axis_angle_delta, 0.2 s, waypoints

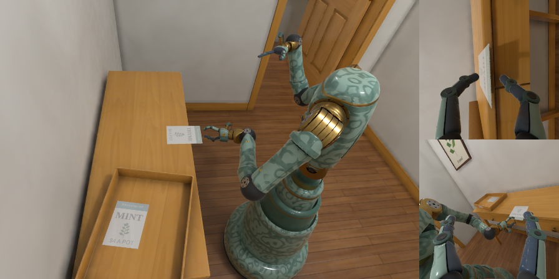R 344 -107 286, 11 99 -7, 92 -13 -36, 83, tips 0 -50 96, 0 49 97. L 423 156 8, 90 34 -26, -24 -9 -97, 26, tips 0 19 96, 0 -18 97. Camera 34 823 779, 33 -61 -72, -80 -58 12

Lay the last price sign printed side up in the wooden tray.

right position: 0.0 0.0 0.0; rotation: -0.07 -1.00 -0.04 0.1
left position: 0.0 0.0 -0.2; rotation: 0.50 -0.77 0.39 0.9; gripper: 2.6; thumb: 0.0 0.0 0.0; index: 0.0 0.0 0.0
